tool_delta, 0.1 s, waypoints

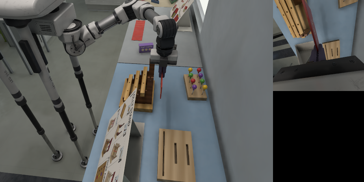R 111 569 663, 1 100 -1, 99 -1 -11, 3. Base. Camera 856, -1 71 70, 100 1 0

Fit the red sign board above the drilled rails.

R527492488500501500497 B500500500
